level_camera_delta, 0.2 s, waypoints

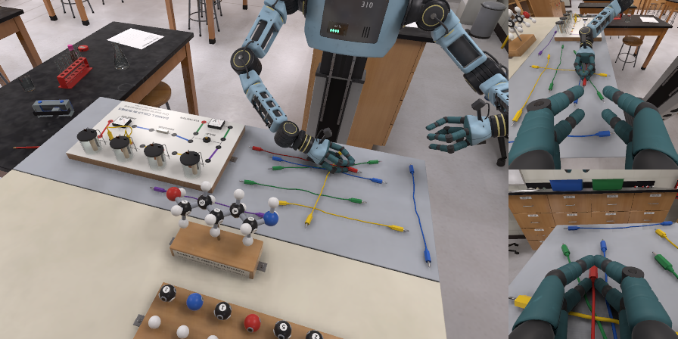R 314 708 745, 91 31 -29, -31 1 -95, 0, tips 19 -4 131, 19 6 132, -19 8 132, -19 -9 132. L 525 567 715, -84 47 27, 30 0 95, 24, tips 19 20 131, 19 -20 131, -19 -20 131, -19 20 131. Base. Camera 1585, 1 70 71, 100 -2 0

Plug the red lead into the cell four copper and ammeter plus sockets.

R500497499500500500501t500514492i500478487m500478488r500523487 L500500500500500500501t500500500i500500500m500500500r500500500 B500500500
